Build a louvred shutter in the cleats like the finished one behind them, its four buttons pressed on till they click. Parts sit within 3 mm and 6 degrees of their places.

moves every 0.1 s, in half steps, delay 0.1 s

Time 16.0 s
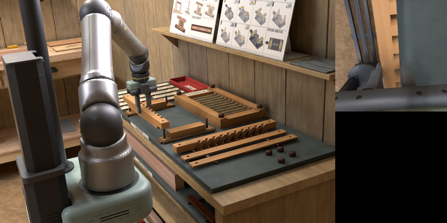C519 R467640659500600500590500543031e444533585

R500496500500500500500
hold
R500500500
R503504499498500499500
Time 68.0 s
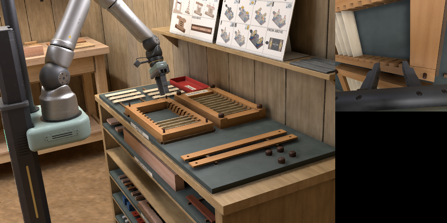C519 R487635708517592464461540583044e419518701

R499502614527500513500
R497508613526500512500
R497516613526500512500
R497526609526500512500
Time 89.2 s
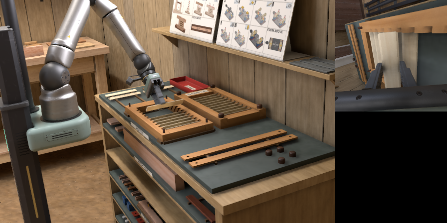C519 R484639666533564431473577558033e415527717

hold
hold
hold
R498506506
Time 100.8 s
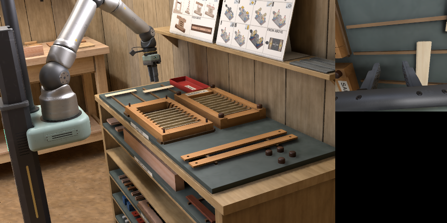C519 R474637766505599488458513590044e422531717

R498532571519500508500
R500522543514500504500
R498512521
R499506504
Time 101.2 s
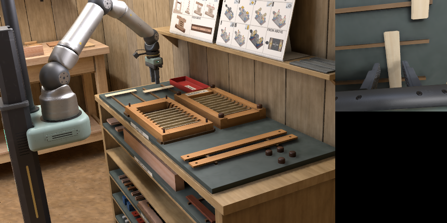C519 R473643780500600500457500590044e426536720

R500502500
hold
hold
hold
R501508498
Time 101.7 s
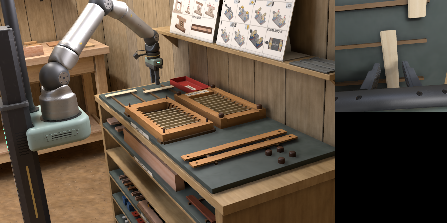C519 R473644781500600500457500590044e426536720

R501518498
R501530498
R500538500
R500532500
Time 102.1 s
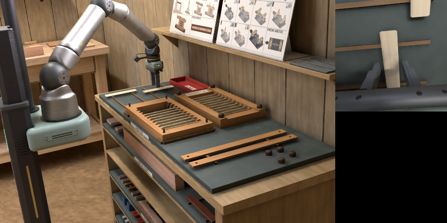C519 R474650780500600500457500590044e428539722

R500522500
R499510497
R500504500
hold
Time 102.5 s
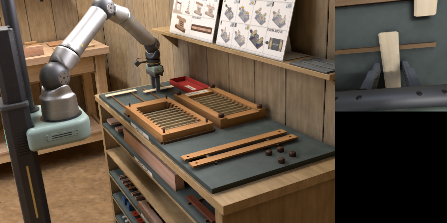C519 R474653780500600500457500590044e428541723

hold
R500498500499500502460
R500498500499500502460
R501500498500500500465
hold
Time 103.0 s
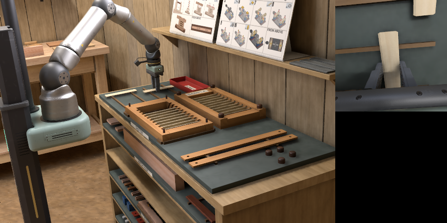C519 R474653780500600500457500590033e428541723

R500498500
R500484500
R499464497498500499500
R501436484492500494500
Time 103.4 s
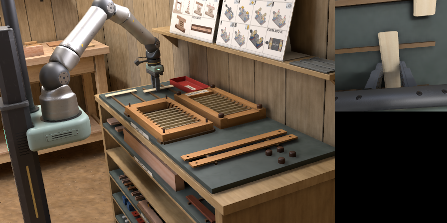C519 R474650780500600500457500590033e427539722

R502420465484500492500
R504430433478500490500
R508454405474500488500
R508476390474500488500
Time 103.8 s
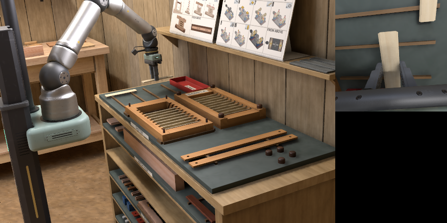C519 R474635769506599487458514590033e420529717

R507492385474500488500
R507500385474500488500
R507502385476500489500
R507502385476500489500
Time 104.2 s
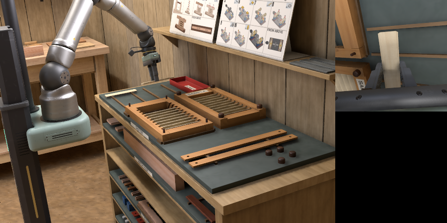C519 R476633744515594469460534585033e414522712

R509500386476500489500
R509500386476500489500
R509500386476500489500
R508502387476500489500
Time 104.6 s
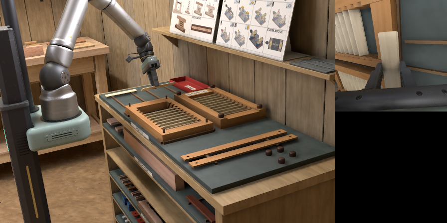C519 R477633718523585453464552577033e411519709

R508502387476502489500
R508502387476502489500
R506506389476500489500
R503520401478500490500e498522532
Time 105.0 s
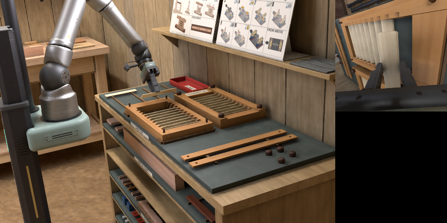C519 R478634693529573439469568567033e410519709

R499532425482500491500
R493532467487500494500
R492528502
R495518511
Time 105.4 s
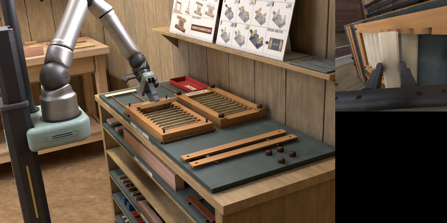C519 R478640680532564430473577558033e411526718

hold
hold
R497506505
R495512511
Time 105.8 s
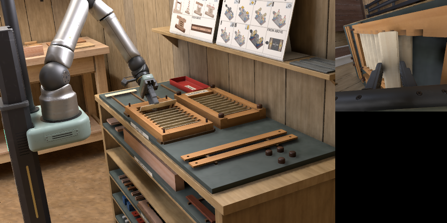C519 R477642681532564430473577558033e411527719

R494518516
R493520514
R493520514
R494518513500498500500
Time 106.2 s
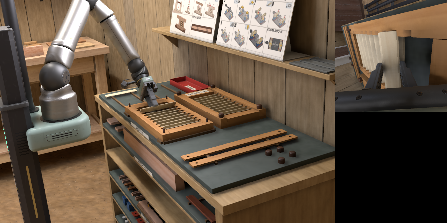C519 R476645684532564430473577558033e411530722

R497510508
hold
hold
hold
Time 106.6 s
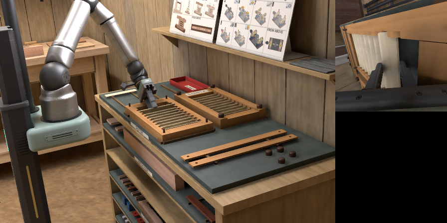C519 R475647686533564431472577558033e411531724

hold
R500500500500500500511
hold
hold
hold
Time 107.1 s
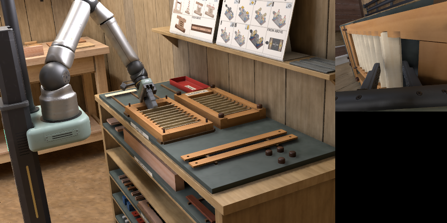C519 R475647686533564431473577558044e411531723

R497494505
R492484516
R483468532503500502500
R476446547513500506500
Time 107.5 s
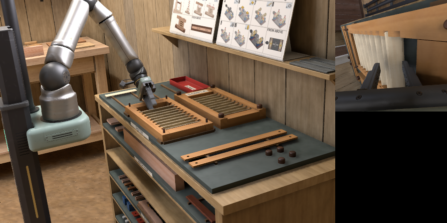C519 R473643690533565431472576559044e408528721

R465444563522500510500
R454464580527500513500
R447484594531500515500
R445494598531502515500
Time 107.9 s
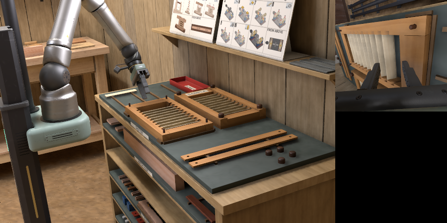C519 R464635707526580446466560572044e403516707

R442500598531502515500
R441502603531500515500
R443502601531500515500
R443502601531500515500
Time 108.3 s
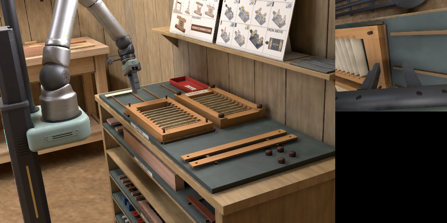C519 R451635729516593466460538584044e401514703

R443502601532500517500
R441502603532500517500
R443508601531502515500
R443516601532502517500
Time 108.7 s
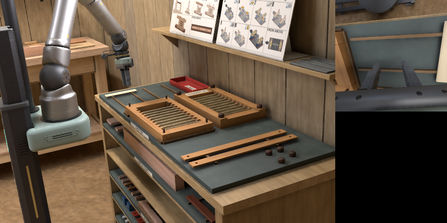C519 R439635752505599489458513590044e401514703

R446526596532500517500
R449536591531500515500
R457536575526500512500
R471528551519500508500
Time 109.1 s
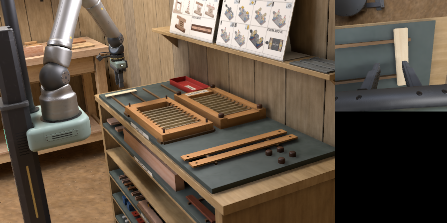C519 R428641772495599510458488590044e405518708

R484518528511500505500
R495510511
hold
hold
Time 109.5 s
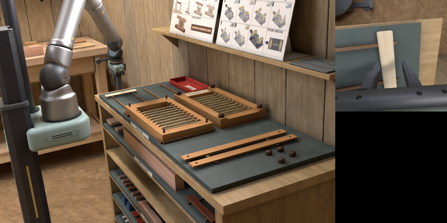C519 R426644775493599515458483589044e407519710

hold
hold
hold
R501500498
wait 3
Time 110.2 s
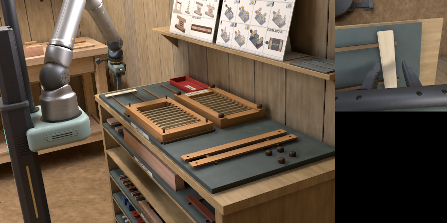C519 R426644775493599515458483589044e407519710

R500508500
R501518498
R501530498
R501536498
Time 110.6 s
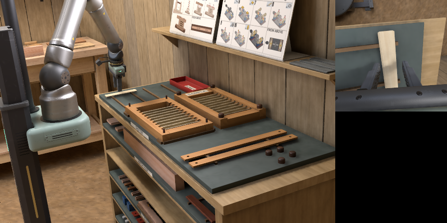C519 R426648775493599515458483589044e409521712

R499532497500502500500
R498522499
R498510499
hold
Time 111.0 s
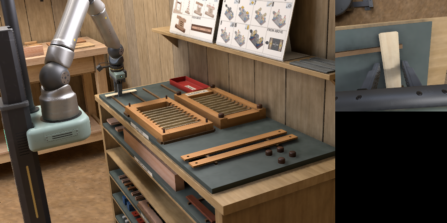C519 R426653774493599515459483590044e410523714

R502500501
hold
R500500500
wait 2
R499498502
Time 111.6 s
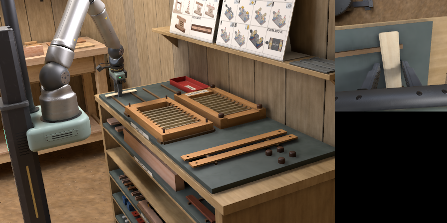C519 R426653774493599515459483590044e410523714

hold
hold
hold
R500500500500500500460
R500500500500500500460
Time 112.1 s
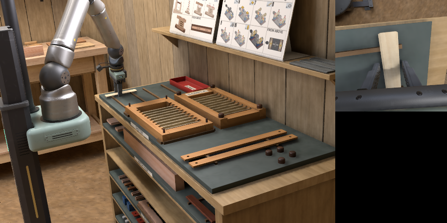C519 R426652775493599515459483590042e410523714

R500500500500500500460
R500500500500500500490
R500492500500500500490
R501476498500500500490
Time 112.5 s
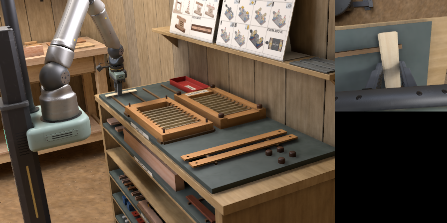C519 R426652775493599515459483590032e410523714

R504450491497500498500
R510426478487500494500
R524422456479500491500
R541440431476500489500
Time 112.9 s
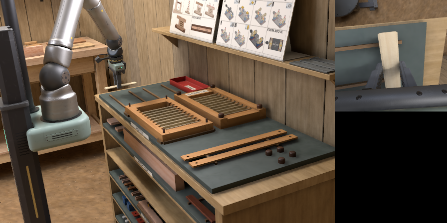C519 R429638769497600507458492590032e403516707

R553466410474500488500
R556486401474500488500
R557498399474500488500
R557502399474500488500
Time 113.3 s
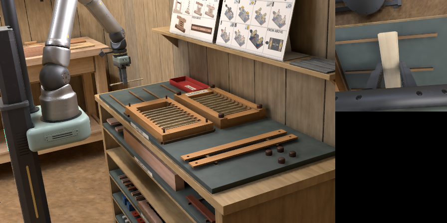C519 R440633748505599489458513590032e401512700

R557502399476500489500
R557500399476500489500
R557500399476500489500
R557500399476500489500
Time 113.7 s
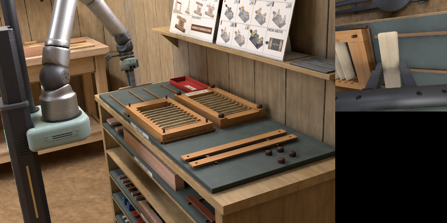C519 R453633726513595471460532586032e402511698

R556500401476500489500
R556502401474500488500
R557504399476500486500e511508517
R558504402477498487500e513512520
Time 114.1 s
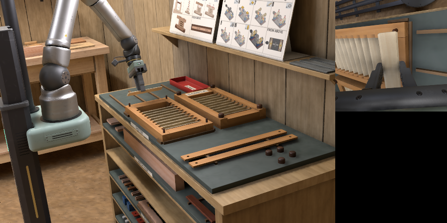C519 R465633703521586454464550579032e405512699

R553514410478498490500
R545526422478500490500
R529534452484500492500
R508534491493500496500
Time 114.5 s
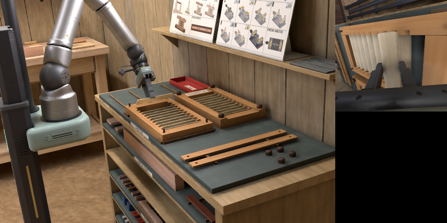C519 R474638687527577442467564570032e410518707

R495524511
hold
R498504503
hold
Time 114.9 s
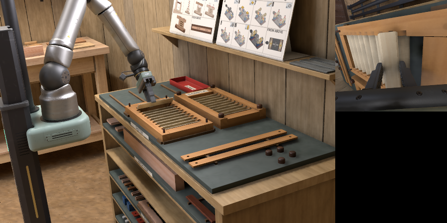C519 R474641688527577442468564569032e411520710

R500500500
R499504502
R497512508
R493518514503500499500
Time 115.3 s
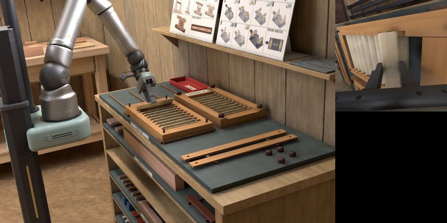C519 R474643689527577442468564569032e411521711

R492520516506500502500
R495516511507500504500
R498508506
hold
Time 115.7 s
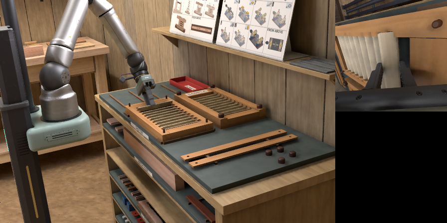C519 R472646691526579445467561572032e412522712

hold
hold
R501500498500500500510
R500500500500500500508
hold
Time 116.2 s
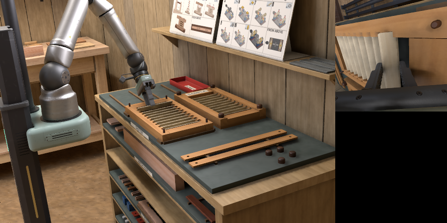C519 R472646691526579445466561572041e412522712

hold
R498494503
R495484511
R500474522506500502500
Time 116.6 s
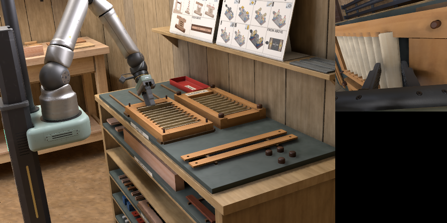C519 R472645692526579445467561572040e411521711

R511466531514500507500
R525468531521500512500
R537480527527500513500
R544488524531500515500
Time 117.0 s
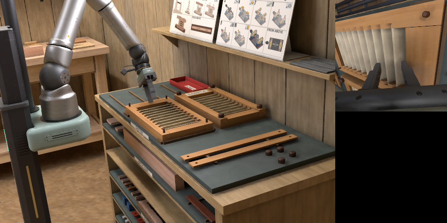C519 R475638698521587455463550579040e414516700

R545488523531500515500
R545488523532500514500
R545490523532500514500
R544490520532500514500
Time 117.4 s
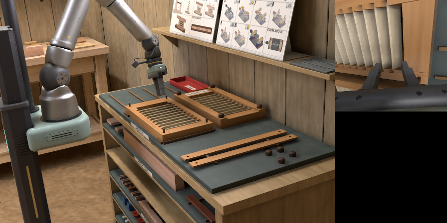C519 R485636703511597477459525588040e422515690

R542490520529500514500
R535492516526500512500
R524494511519500508500
R513496506509500504500
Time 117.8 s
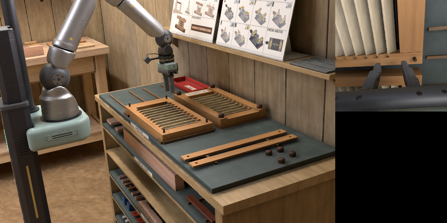C519 R494634707501600498458503591040e430516683

hold
hold
hold
hold
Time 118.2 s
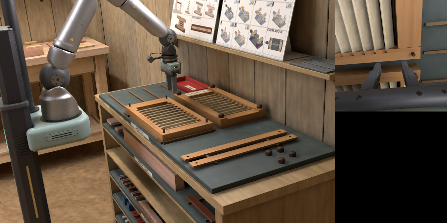C519 R495634708500600500458500591040e430517683

hold
hold
hold
R500502500
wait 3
B500498500
B500492500
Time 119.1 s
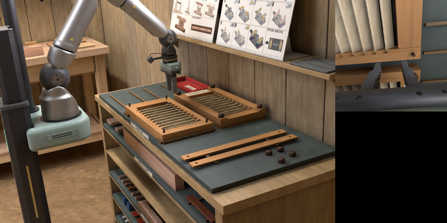C519 R495634708500600500458500591040e430517683

B500484500
B500475500
B500468500
B500460500
